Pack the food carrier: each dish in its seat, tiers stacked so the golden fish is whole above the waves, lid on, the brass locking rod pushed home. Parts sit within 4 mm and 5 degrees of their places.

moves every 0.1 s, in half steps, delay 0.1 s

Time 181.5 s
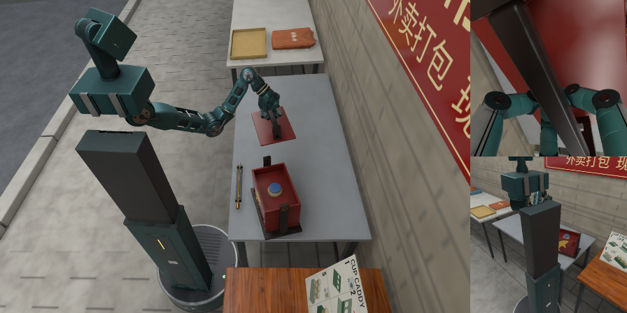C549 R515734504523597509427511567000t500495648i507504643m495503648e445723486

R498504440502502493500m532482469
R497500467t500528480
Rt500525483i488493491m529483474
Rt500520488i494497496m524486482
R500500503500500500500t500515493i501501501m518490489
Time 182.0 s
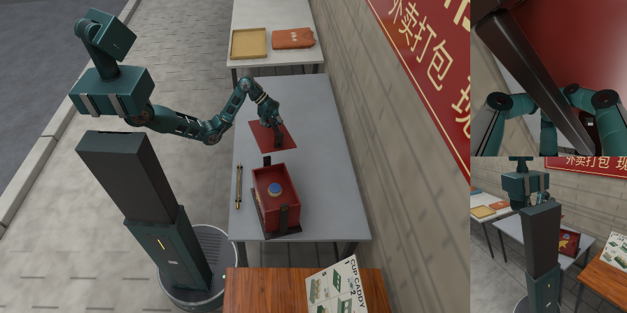C549 R515735494528596511428513569000t500495649i507504644m494503649e443728480

R498500488i502501501
R498502468502500499500t500519489i497498498m522487484
R498502458503500500500t500523485i491495493m527484478
R499500473t500522486i491495494m526485479
Rt500517490i498499499m521488486
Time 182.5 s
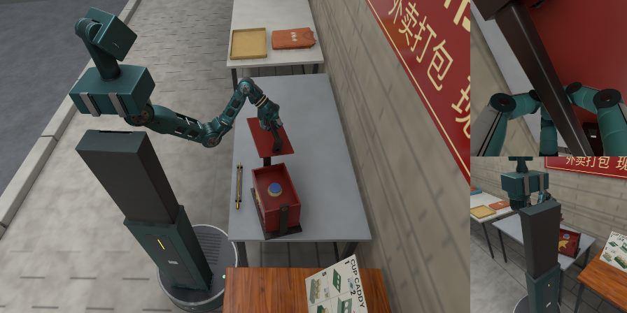C549 R515736490528595512428513569000t500495651i509505645m494504651e442730477

R498498501
Rt500521487i494497496m525486481
Rt500524484i489494492m529483476
Rt500527482i486492490m532481472
R499500496t500523486i493496496m527485479
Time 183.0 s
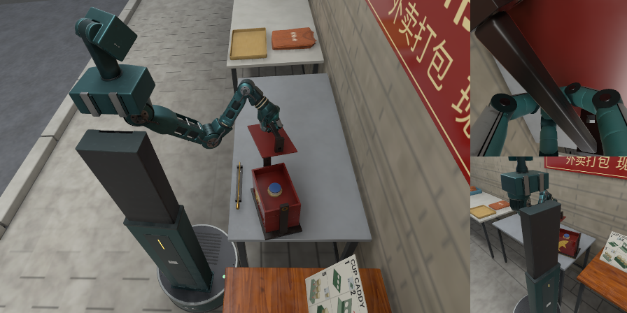C549 R515736489528595512428512569000t500495652i508505645m494503651e442730476

R499500483502500499500t500517491i500500501m520488487
R499500467503500498500t500519489i498499499m522487484
R499502450506502495500t500518490i499499499m521488486
R498504440508502494500t500519489i497498498m522487485
R497502436508500494500
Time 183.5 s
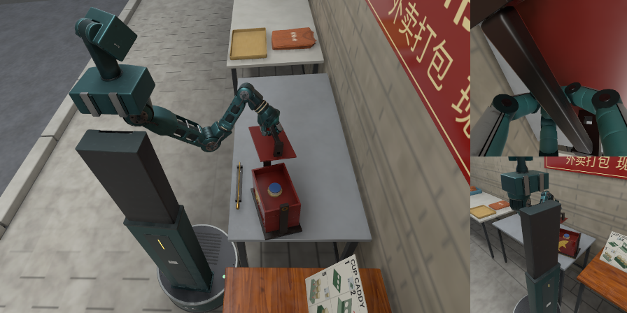C549 R515737482530594514429512569000t500495653i509505646m494504652e441732472

R499502434506500495500t500519489
R499506434506502495500
R500506436506502495500
R499508437509502495500m523487484
R499508437508500494500t500520489
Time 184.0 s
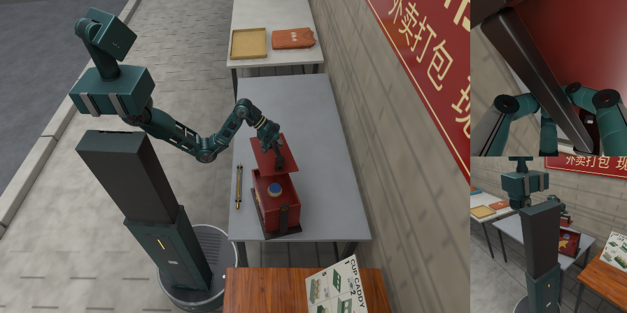C549 R515739465535592520430511571000t500496653i509505646m494504653e438737461

R497510436506500495500
R499510437506502495500
R499510442506502495500i495497498
R499510450506502495500t500520488i495497497
R500506462505500496500
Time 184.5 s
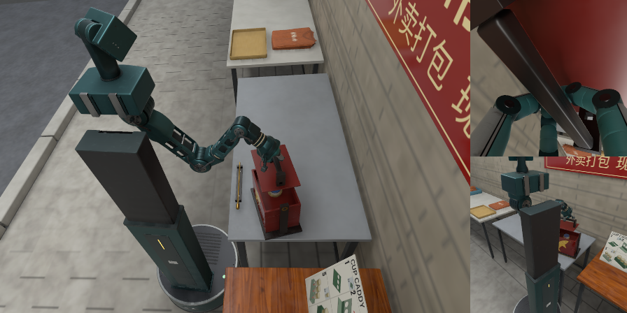C549 R515742449540588526431510572000t500496654i510506646m493504653e433740451

R499504473503500498500m524486484
R498502484
hold
Rm524486483
hold
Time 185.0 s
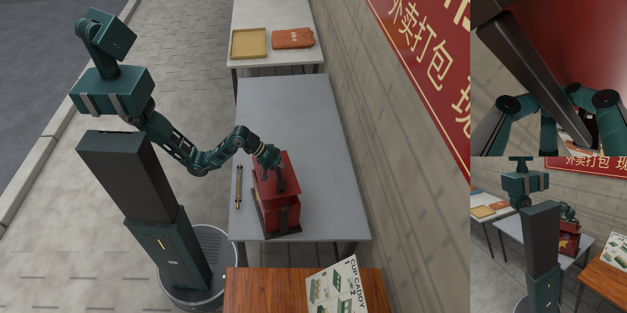C549 R515744442542586528432509573000t500496654i509505646m494504654e431741447

hold
hold
R498496501
R497494500
hold
